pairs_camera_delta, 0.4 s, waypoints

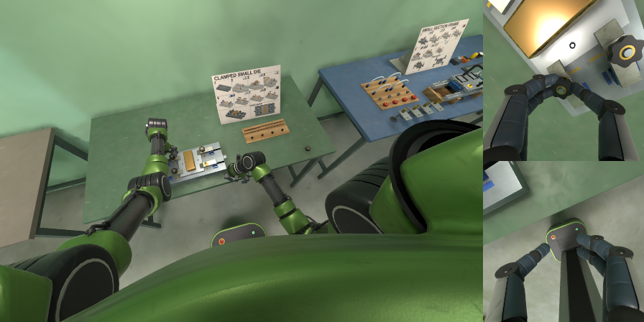R -22 96 892, 0 44 90, 100 0 0, 41, tips 0 -30 146, 12 28 146, -12 29 147. L -389 -22 970, 7 32 95, -41 87 -26, 18, tips 0 18 144, 12 -16 146, -12 -19 146. Base. Camera 957, 0 -43 -90

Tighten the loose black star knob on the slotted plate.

R: position x=+0 y=+0 z=+0 grip=+1 thumb thumb_x=+0 thumb_y=+0 thumb_z=+0 index index_x=+0 index_y=+0 index_z=+0 middle middle_x=+0 middle_y=-1 middle_z=+0 | L: position x=-1 y=+1 z=-1 rotation rx=-0.2 ry=+7.9 rz=+16.9 grip=-14 thumb thumb_x=+0 thumb_y=-28 thumb_z=-14 index index_x=+0 index_y=+22 index_z=-11 middle middle_x=+0 middle_y=+25 middle_z=-11 | base forward=+1 left=+0 turn_left=+0.0
